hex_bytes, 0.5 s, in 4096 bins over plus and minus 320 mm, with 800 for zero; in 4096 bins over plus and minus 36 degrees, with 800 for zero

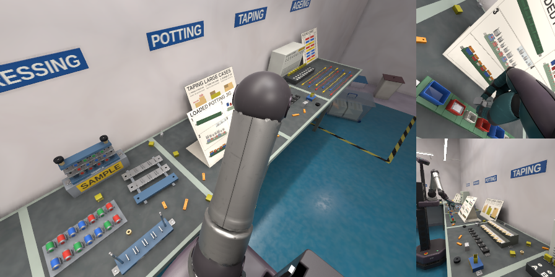R 150 657 581, 18 97 15, -68 1 73, 3, tips 15 33 125, 16 59 126, 7 44 69, -10 41 61, -21 40 55. Base. Head -45 44. Camera 759, 0 70 72, 100 0 0

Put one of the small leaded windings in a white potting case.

7AC7CF8D97FD7E9802FFF800800800800800800800800800800800800800800800800800800800800
